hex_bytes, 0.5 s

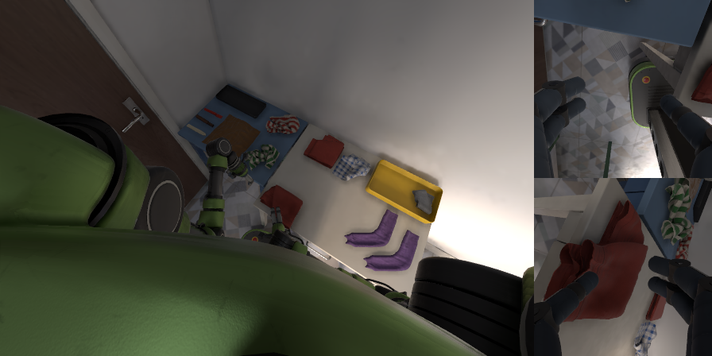R 43 811 160, -5 63 78, -16 -77 61, 50, tips 0 -34 146, 12 33 146, -12 33 147. L -127 810 341, -2 100 1, 88 2 -48, 75, tips 0 47 146, 12 -45 146, -12 -45 147. Base. Camera 1670, 0 92 39, 100 0 0

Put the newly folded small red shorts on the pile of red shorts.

78B8988A6790A7D46C9B880080080080080080080080080080080080080080080066A800800800800800800800800800800800800
